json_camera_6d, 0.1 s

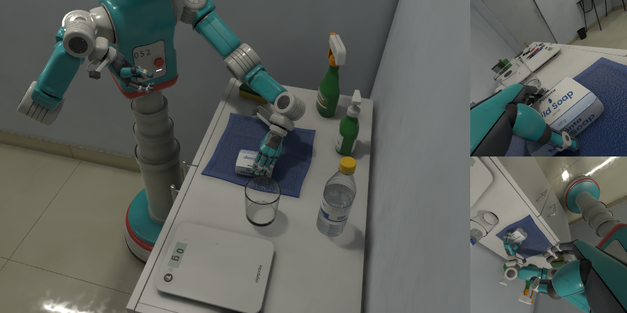R -185 -164 918, 98 21 3, -12 44 89, 30, tips 10 11 82, 15 51 83, 4 50 82, -7 27 44, -14 26 39. L 54 17 1063, -37 67 64, 24 -60 77, 63, tips 10 8 81, 14 -67 83, 2 -64 83, -9 -64 81, -19 -70 66. Camera 809, 1 -69 -72
{"right": {"position": [-0.185, -0.164, 0.918], "rotation": [-0.174, 0.872, -0.457, -0.121, 0.442, 0.889], "gripper": 0.030, "thumb": [0.010, 0.011, 0.082], "index": [0.015, 0.051, 0.083], "middle": [0.004, 0.050, 0.082], "ring": [-0.007, 0.027, 0.044], "little": [-0.014, 0.026, 0.039]}, "left": {"position": [0.054, 0.017, 1.063], "rotation": [-0.899, -0.435, -0.055, 0.242, -0.596, 0.766], "gripper": 0.063, "thumb": [0.010, 0.008, 0.081], "index": [0.014, -0.067, 0.083], "middle": [0.002, -0.064, 0.083], "ring": [-0.009, -0.064, 0.081], "little": [-0.019, -0.070, 0.066]}}

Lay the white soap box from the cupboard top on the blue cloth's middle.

{"right": {"position": [-0.174, -0.163, 0.933], "rotation": [-0.269, 0.904, -0.334, -0.130, 0.309, 0.942], "gripper": 0.030, "thumb": [0.010, 0.011, 0.082], "index": [0.015, 0.051, 0.083], "middle": [0.004, 0.051, 0.082], "ring": [-0.007, 0.027, 0.044], "little": [-0.014, 0.026, 0.040]}, "left": {"position": [0.054, 0.017, 1.063], "rotation": [-0.899, -0.435, -0.055, 0.242, -0.597, 0.765], "gripper": 0.063, "thumb": [0.010, 0.013, 0.078], "index": [0.014, -0.075, 0.079], "middle": [0.002, -0.075, 0.080], "ring": [-0.009, -0.074, 0.078], "little": [-0.019, -0.077, 0.061]}}
